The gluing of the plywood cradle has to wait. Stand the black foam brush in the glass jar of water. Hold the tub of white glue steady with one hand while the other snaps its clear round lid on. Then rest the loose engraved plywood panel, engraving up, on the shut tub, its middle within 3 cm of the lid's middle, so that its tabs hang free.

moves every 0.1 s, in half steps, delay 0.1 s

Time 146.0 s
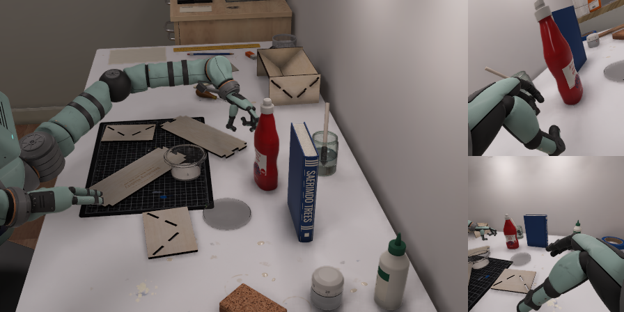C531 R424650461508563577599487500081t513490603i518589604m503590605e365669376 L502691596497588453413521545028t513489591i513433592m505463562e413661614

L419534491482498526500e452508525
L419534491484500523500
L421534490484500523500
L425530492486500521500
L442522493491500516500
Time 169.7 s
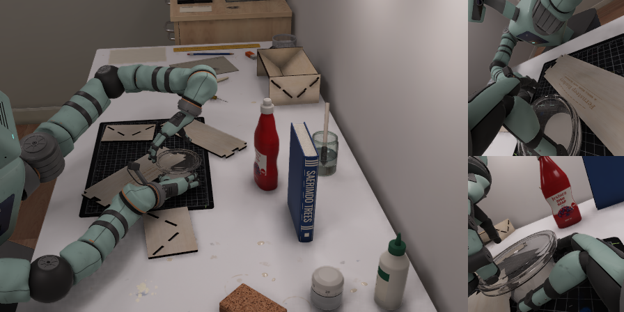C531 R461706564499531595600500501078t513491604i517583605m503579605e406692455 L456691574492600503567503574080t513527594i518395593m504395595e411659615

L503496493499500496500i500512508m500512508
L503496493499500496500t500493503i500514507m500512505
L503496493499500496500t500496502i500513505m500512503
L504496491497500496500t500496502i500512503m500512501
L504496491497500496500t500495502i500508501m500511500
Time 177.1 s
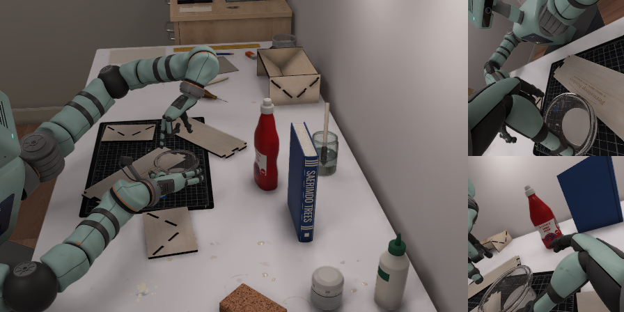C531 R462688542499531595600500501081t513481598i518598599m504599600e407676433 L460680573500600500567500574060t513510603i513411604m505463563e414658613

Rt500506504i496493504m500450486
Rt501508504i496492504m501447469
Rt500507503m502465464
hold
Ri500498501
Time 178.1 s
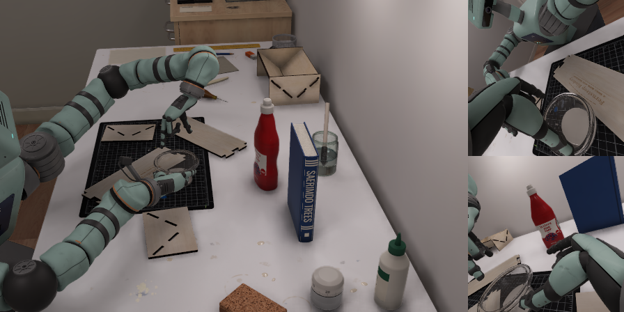C531 R462688542498533594600498503050t513498603i513583605m505537563e407675433 L460681573499600500566500575054t512507604i513417605m505464563e414658613

R480496500476488482500t500511489i500488487 L498496513499484504500i500512487
R480496500474486480500t500504493i500490489 L497498515501482504500i501509490
R478496500474486480500t501503497i500497494 L497498515501480506500t497502492i500503494
R479496498474486478500t500501500i499502500 L497498517499480506500i500502498
R479498498474484478500t500502499i500499499m500500498 L497498517499480506500t499501487
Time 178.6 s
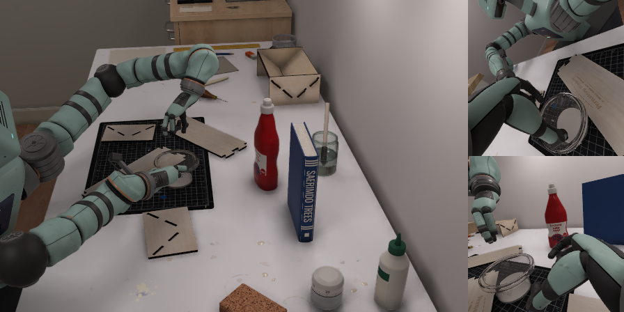C531 R457689542495554584597483517030t513510592i513568591m505537563e405661435 L460681577494600499553504585032t514492602i513432592m505464563e411658615

R478498500474482480500t500499499i500498500m500500499 L499498516499480506500t499499493
R476498500476482480500t500500499 L497496517499478506500t500496495
R476500500476482480500t500501499m500500501 L497496517501478504500t500495497
R475500498476482480500 L497498517501480506500t500498500i500503499m500500499
R477500498478480480500t500501500 L497498519499480506500t500499499i500501500m500500499
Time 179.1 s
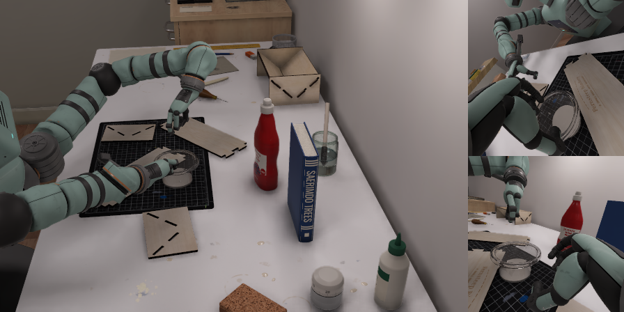C531 R452690541495574567587471539028t513511590i513567591m505537562e400645440 L460681582489599497534507594028t513489591i513433591m505464563e407658616

R477500498478478482500 L497498517499480506500t500499500m500499500
R475502497478478482500 L499498516501480506500i500499500m500500501
R475502497478478482500 L497496517501480504500i500499500
R475502497478478482500 L497496517499480504500
R475502498480476481500 L497498517499480506500
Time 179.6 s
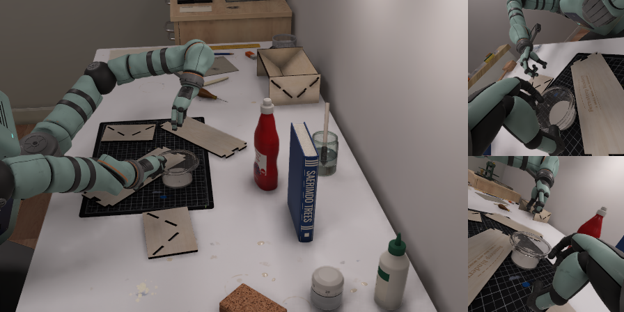C531 R446691541497587550571467562028t513512591i513567591m505537562e392632449 L460681587484599494515509598027t513488591i513434591m505463563e403657618

R475504498483474483500 L497498517499478506500e497510505
R475504498483474483500 L499498516501478506500e494506503
R475504498483474483500 L499500514501480506500e494502503
R475504497485474483500 L497500515499480506500
R475504498487472482500 L496502513499480504500
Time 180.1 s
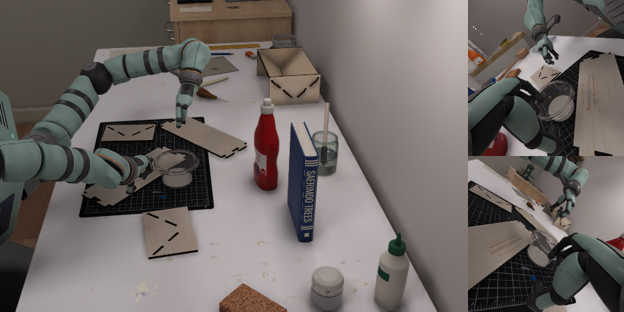C531 R440693540502594534548469582028t513512591i513567591m505537562e387627455 L460682592479597490494509599027t513488591i513433591m505463563e400658619

R475504498487472482500 L496504511501480506500
R477504498487472484500e502504502 L498506511501480506500
R477504498489470484500e506508501 L498508511499480506500
R477504498491470483500 L498508509499480506500
R475504498491470483500 L498510509499478504500
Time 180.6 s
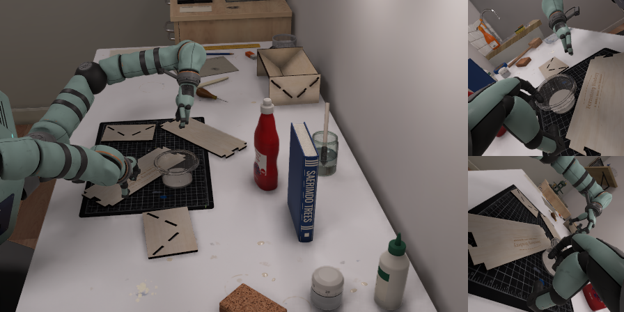C531 R434696539510596525518474595028t513512591i513567591m505537562e386626456 L460684596476596485475509596027t513488591i513433591m505463563e396658621

R475504498491470483500 L497512507499478504500
R476506500491470483500 L495512505501480506500
R476506500493470483500 L497516505501480506500
R476506500495468483500 L498518502499480506500
R476506500497468484500 L498518502499480506500
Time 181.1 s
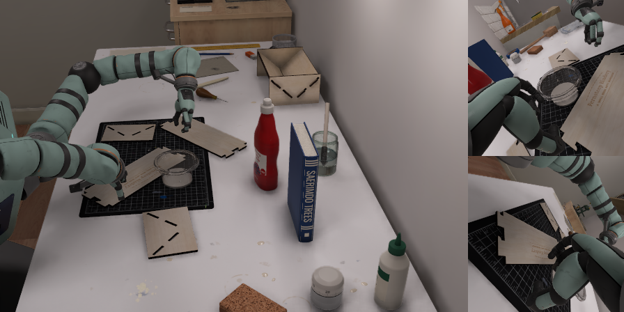C531 R429698539520596521486481597028t513512591i513567591m505537562e387626456 L460689597474594479455507589027t513488591i513433591m505463563e392659622

R476506500497468484500 L496520501499480506500
R476508500497468484500 L496520501501478504500
R476508500499468486500 L496520501501478504500
R478506500499468486500 L496520501499480506500
R478506502499468486500 L498522500499480506500
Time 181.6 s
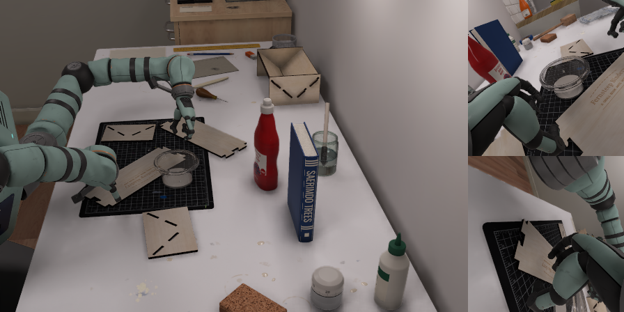C531 R423700540527593527454488588028t513512591i513567591m505537562e389629454 L460696598473593474438504578027t513488591i513433591m505463563e386659623

R478508502501468486500 L498522500499480506500
R478506502501468486500 L496520501499480506500
R478506500501468486500 L496518501501480504500
R478506500501468486500 L498516498501482504500
R480506502500476488500 L498510498501488504500e498508502
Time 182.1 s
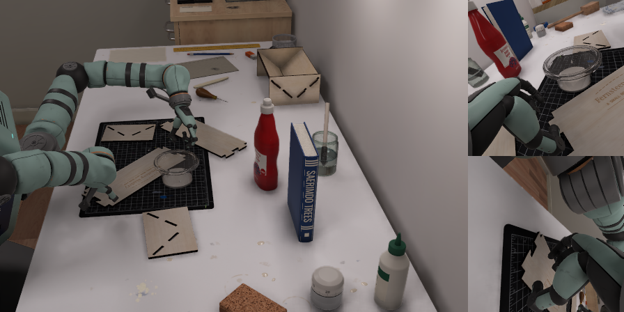C531 R418703541530588536428496570028t513512591i513567591m505537562e392633452 L460702598474591468424501565027t513488591i513433591m505463563e382659623

R486504501501484492500 L496506501500494502500
R492500499499490496500 L498500500500496500500
L498496498
hold
hold
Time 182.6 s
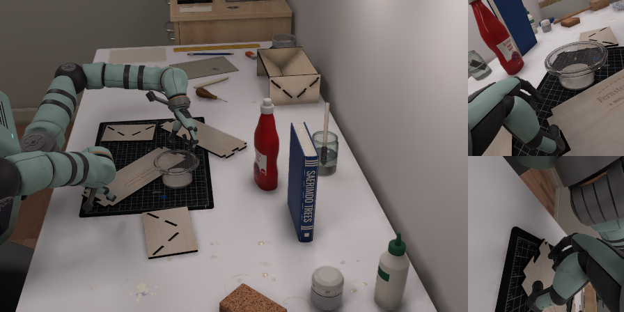C531 R416704541530587539421500561028t513512591i513567591m505537562e393634453 L460704598474591467421499561027t513488591i513433591m505463563e381660624

R496510503 L494510501
R495522505 L493522503
R495524505 L494524503
R494522503 L494522501
R494520501 L496518501
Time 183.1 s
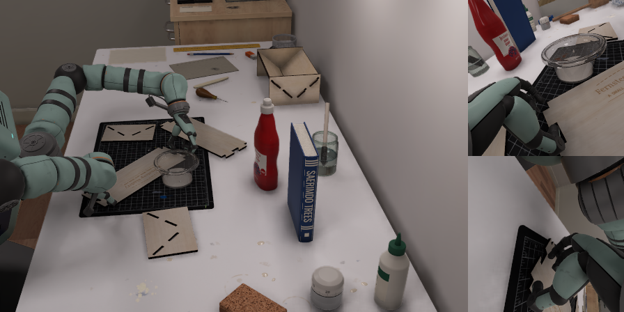C531 R415709543530587539421500561028t513512591i513567591m505537562e394636454 L459709599474591467421500561027t513488591i513433591m505463563e381661624

R496514499 L496514501
R498506498 L498506498
hold
hold
Rt500503500i500497500 Lt500497500i500503500
Rt501505500i501495500 Lt500495500i500505500
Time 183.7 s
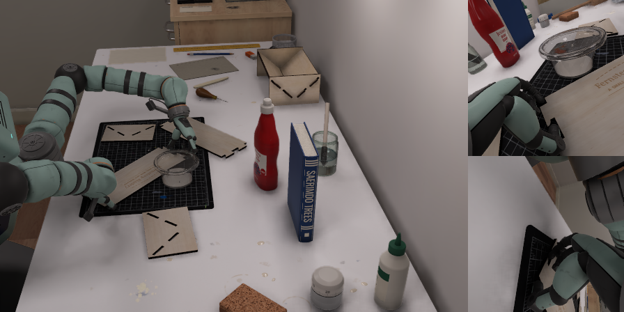C531 R415712543530587539421500561028t513512591i513567591m505537562e396638454 L459712599474591467421499561027t513488591i513433591m505463563e381661624

hold
Ri501495500 Li501505500
Ri501495500 Li501505500
Rt500497500 Li500503500
Ri501495500 Lt499499499i500502499m500500499
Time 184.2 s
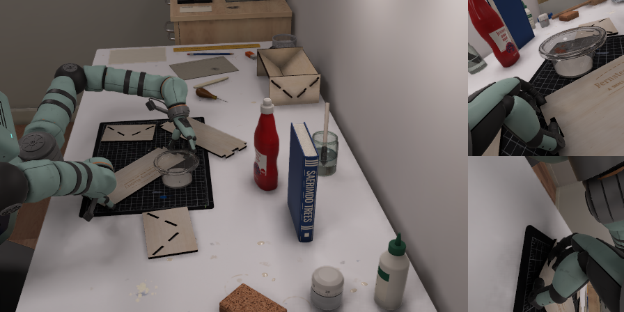C531 R415712543530587539421500561021t513516591i514563591m505537562e396638454 L459712599473591467421499561021t514485591i514439591m505463563e381661624

Ri501495500 Lt500493498i501507497m500500498
Lt500487497i502513495m500500497
Ri500495500
Ri500500501 Lt500489497i502513495m500500497
Rt501506499i501495498m500500499 Lt499489497i502513494
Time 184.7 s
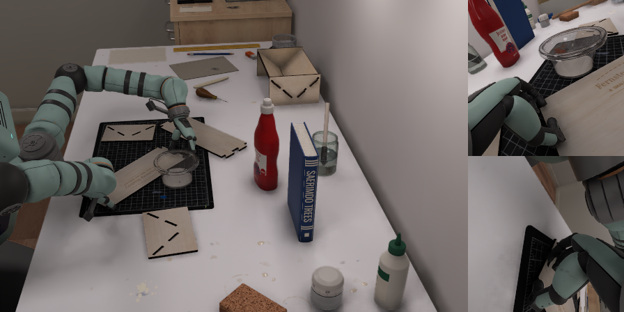C531 R415712543530587539421500561022t513513590i514558591m505537562e396638455 L459712599474591467421499561014t516480589i514443591m505463560e381661624

Rt501513498i502490496m500500497 Lt500488497i503514494m500500497
R500500498t501516496i502486494 Lt500486496i503515493
Rm500500497
Rt501515496i503485494m500500497 Lm500500497
Rt501515495
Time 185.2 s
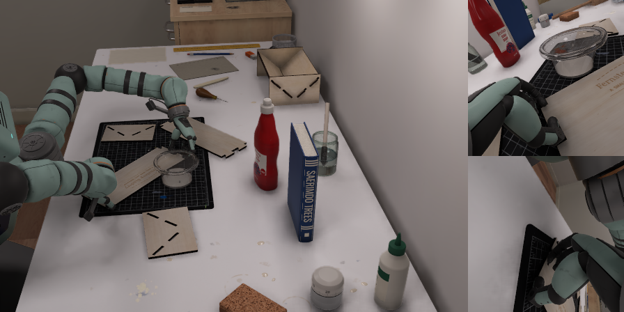C531 R415712543531587539421500562017t514517590i514556590m505537559e396638455 L459712599474591467421499561013t517479590i515443591m505463557e381661624

Rt500515495m500500497
Li502516492m500499498
Rt499515495i502488494m500500498 Lt499490497i502512495
R493502497t499510497i501493497m500500501 L498500498t500496499i501504499m500500501
R494500499t498501499i500503500m500500504 L498498500t501501500i501500500m500501501
R496498499t498495500i499510501m500499506 Lt500502500i500498500
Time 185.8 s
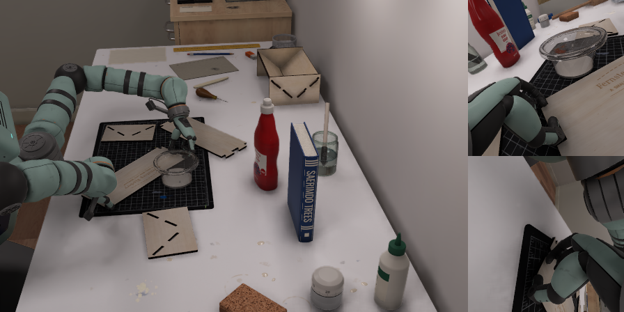C531 R415711543530587539421500562014t516519592i515555591m505537556e395638454 L459712599474591467421499561013t517479590i516443592m505463554e381661624

R496496499t497493500i498512501m500500505 L498494498t499503500i499497500
R495486497t498493499i498512501 L498488498t499503500i499497500
R495474495t499497499i499505500 L496482499t498506500i499494500m500500501
R492470491i500501500m500500501 L498476500t498505500i499494499m500500504
R492472489500498500500i500498500 L499472504i499495500m500500505
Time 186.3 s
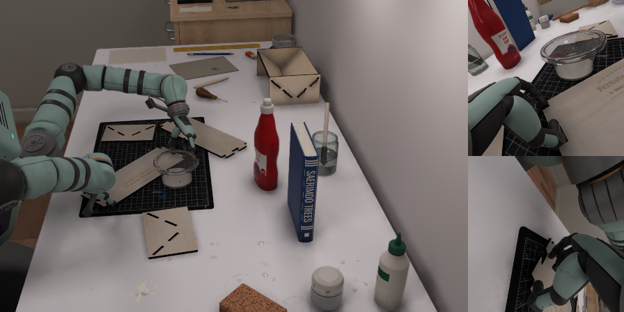C531 R415708542530587539421500561027t513512591i513568591m505537562e394636454 L459709599474591467421499561020t516484590i515438592m505464555e381660624

R494482491 L501474504t498502501m500500505
L500480502500498500500i499499500m500500504
Lt499501500m500500503
L496494501
hold
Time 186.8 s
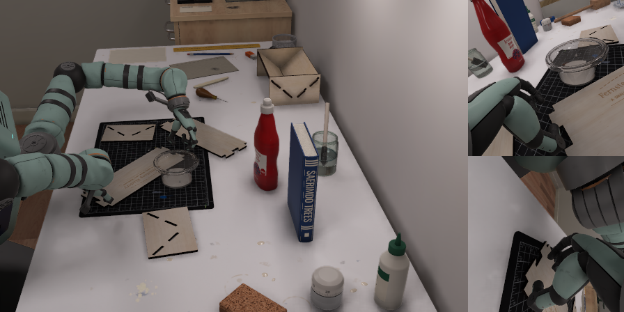C531 R414705541530587539420500561026t513512590i513566592m505536562e393634452 L459705600474591467420499560025t514487591i513435591m505464562e381659624

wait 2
Lt500501503i499497504
Lt501506510i499490511
Lt500514513i499482512
Lt500520510i501481508
Lt500517504
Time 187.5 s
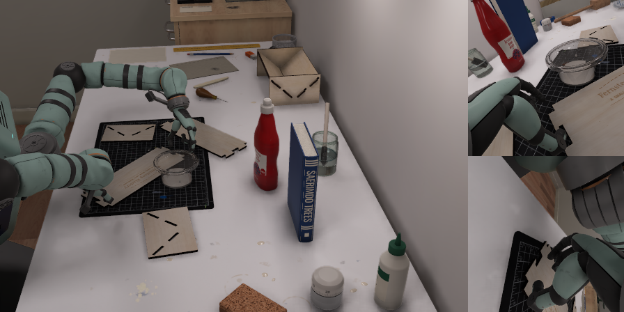C531 R414705541530587539420500561026t513512590i513566592m505536562e393634452 L459705600474591467420499560042t514496602i512420603m505464562e380659624

Lt499510500i501495500
Lt499504499
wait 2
Rt501499503i500503504 Lt500501500
Rt503493510i499510511
Rt501485513i499518512
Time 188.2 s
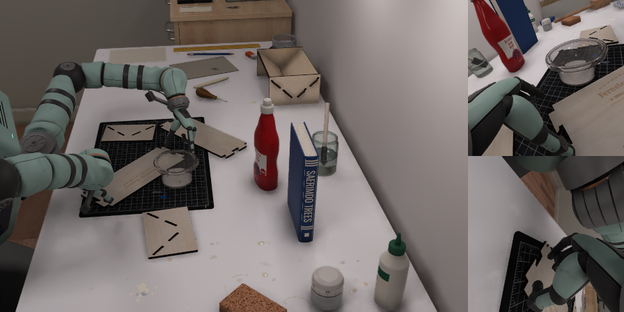C531 R414705541530587539420500561028t513512592i513568594m505536562e393634452 L459705600474591467420499560060t513511603i513411604m505464562e380659624

Rt499480510i500519508
Rt498484504
Ri501505500
Rt499496499
hold
Rt500506501i500497501 Lt500497501i500502501
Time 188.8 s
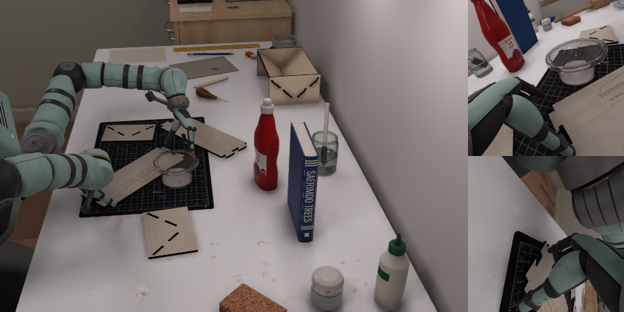C531 R414705541530587539420500561061t513490603i513589604m505536562e393634452 L459705600474591467420499560060t513511603i513411604m505464562e380659624

Rt500511501i500492501 L498498498t500492501i500508501
Rt500515501i500489501 Lt500489501i500511501
Rt500512500i500488500 Lt500488500i500511500
Rt500511500i500487500 Lt500489500i500512500
Rt500503500i500496500 Lt500488500i500511500
Rt500513499i500488500m500500498 Lt500493500
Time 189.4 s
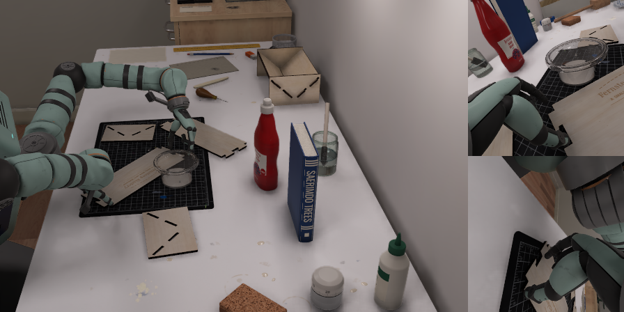C531 R414705541530587539420500561034t513508605i513572605m505536562e393634452 L459705600474591467420499560037t513495604i513427605m505464562e380659624

Rt500504500i500496500m500501500 Lt500498500i500502500
Rt500507500i500492500m500500499 Lt500499500i500503500
Rt501516497i502483497m500500498 Lt500488499i501513499m500500499
Rt500498500i500501500m500500501 Lt500499500i500501500m500500501
Lt500495500i500504500m500499500
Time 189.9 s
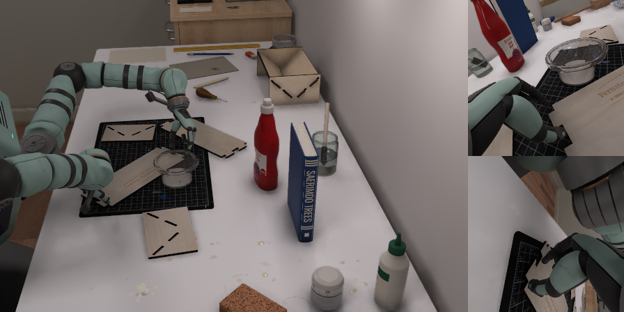C531 R414705541530587539420500561014t513521604i514557604m505537561e393634452 L459705600474591467420499560022t513486604i513439605m505464562e380659624

Rm500500502 Lt499504500i499494500m500500501
Lt500502500
hold
Lt500501500
hold
R498498500
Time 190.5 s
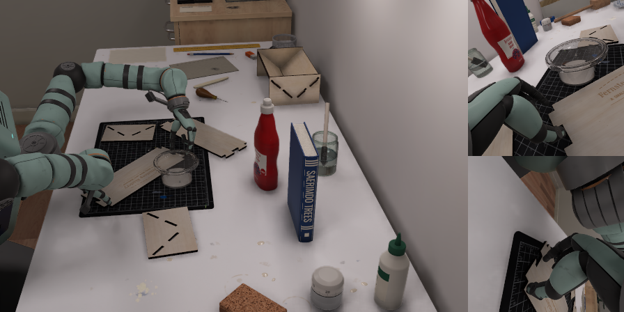C531 R414705541530587539420500561027t513512604i513567605m505537563e393634452 L459705600474591467420499560026t513488604i513434605m505464563e380659624

hold
R498498498
hold
R498498498 L498498498
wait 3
R498498498
hold
L498498500
R496498499 Le507508503
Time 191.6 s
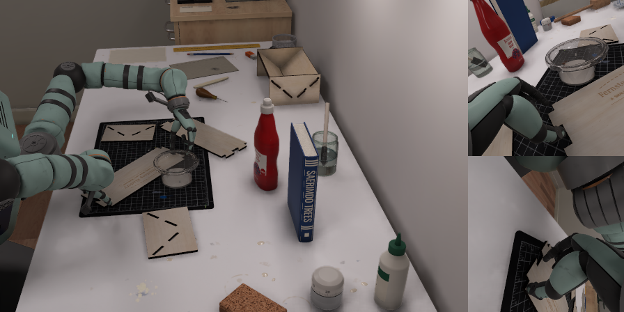C531 R414706541530587539420500561027t513512604i513567605m505537563e393634452 L459706600474591467420499560026t513488604i513434605m505464563e381659624

hold
L498496498
R498498498
hold
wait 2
R496504501 L496504499
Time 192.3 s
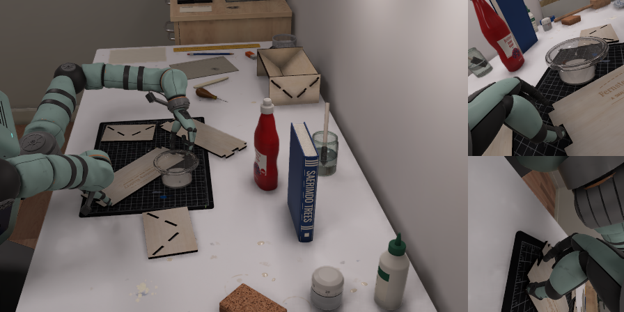C531 R414706541530587539420500561027t513512604i513567605m505537563e393634452 L459706600474591467420499560026t513488604i513434605m505464563e381660624

R494512501 L494512499
R494514501 L494512501
R496510501 L496510501
R498504498
L498502498
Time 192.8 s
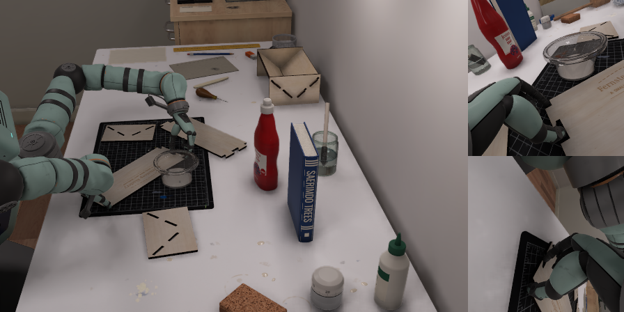C531 R413709541530587540420500561027t512512604i513566605m505537563e394636453 L459709600474591467420499560026t513488604i513434605m505464563e380661624

hold
Rt501504500i501497500 Lt500497500i500502500
Rt501506500i501495500 Lt500495500i500505500
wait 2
Rt501505500i500495500 Lt500495500i500504500
Rt501505500 Li500504500
Ri500495500 Lt499500500
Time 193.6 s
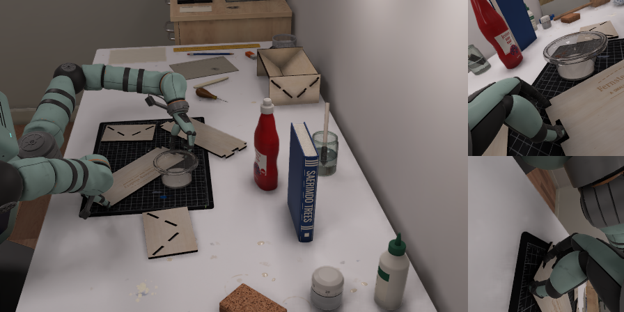C531 R413709541530587540420500561023t512515605i512565605m505537563e395636453 L459709600474591467420499560024t513486605i513436605m505464563e381661624

Rt501505500i501494500 Li500505500
Rt501505500
Rt501506500i501494500 L496502499500502500500i500505500
Rt501506500i501493500 Li500505500
Rt501506500i500495500 Li500506500
Rt501506499i501493499
Rt502513496i502486496m500500498 Li500507500
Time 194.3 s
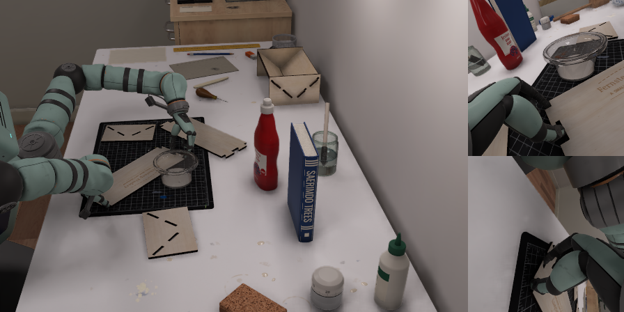C531 R413709541530587540420500561018t511519605i512562606m505537562e395636453 L459709600475591467421500561023t513486605i512438606m505464563e381661624

Rt503520494i504479494m500500497 Li501508499
Rt503522493i504479493 Li501508499
Rm500500497 Li501509499
Ri503480494m500500497
Ri503482495 Lt500496500i500504499
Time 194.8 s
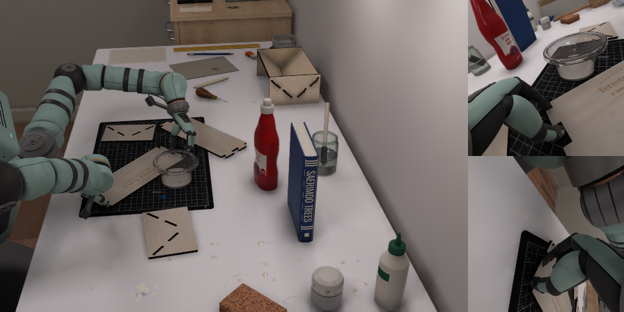C531 R414708541530587540421500561013t513522604i513558605m505537559e394636453 L459709600474591467421500561020t513486604i513443606m505464563e381661624

Rt502515495i502487496m500500497 Lt500488498i501511497m500500498
Lt501480496i502518494m500500497
Lt501478495i503519493
Rt503516495m500500498 Lt500480495i503521493m500500497
Li503519493m500500497
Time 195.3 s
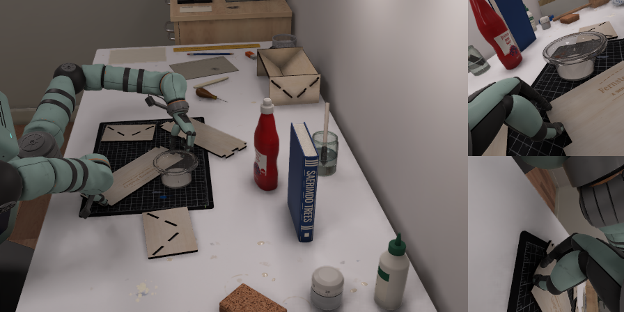C531 R414708541530587540421500561006t512526603i513552604m505537555e394636452 L459709600474591467421500561014t514482604i513446605m505464560e381661624

Lt500486496i502515494
Rm500501499 L498506500t500485496i503516494m500500497
hold
hold
R498502500t502509497i501493498m500500502 L498502498t499491498i501508497m500500501
